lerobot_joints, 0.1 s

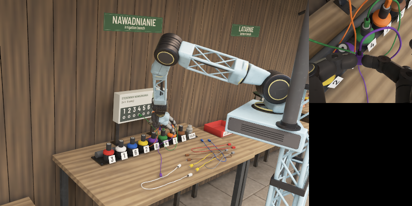R joints -31 73 -41 106 -102 2 -86, 751 -181 177, 31 -59 -75, -89 -46 -1, 6, tips 0 -17 159, 30 94 176, 0 12 161, -30 94 176. Torso joints 777. Camera -219 1374 868, 53 -80 -28, -82 -57 8
{"j1.pos": -31.3, "j2.pos": 72.6, "j3.pos": -41.3, "j4.pos": 105.7, "j5.pos": -102.3, "j6.pos": 2.2, "j7.pos": -85.8, "grip.pos": 4, "thumb_x.pos": 0.0, "thumb_y.pos": -17.3, "thumb_z.pos": 159.1, "index_x.pos": 30.3, "index_y.pos": 94.4, "index_z.pos": 176.4, "middle_x.pos": 0.0, "middle_y.pos": 11.7, "middle_z.pos": 161.0, "ring_x.pos": -30.3, "ring_y.pos": 94.4, "ring_z.pos": 176.4, "t1.pos": 776.7}

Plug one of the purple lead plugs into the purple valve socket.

{"j1.pos": -32.1, "j2.pos": 73.1, "j3.pos": -46.7, "j4.pos": 106.6, "j5.pos": -101.7, "j6.pos": -13.8, "j7.pos": -83.3, "grip.pos": 0, "thumb_x.pos": 0.0, "thumb_y.pos": 1.6, "thumb_z.pos": 147.1, "index_x.pos": 30.3, "index_y.pos": 94.7, "index_z.pos": 176.3, "middle_x.pos": 0.0, "middle_y.pos": -16.3, "middle_z.pos": 141.1, "ring_x.pos": -30.3, "ring_y.pos": 94.6, "ring_z.pos": 176.3, "t1.pos": 776.6}
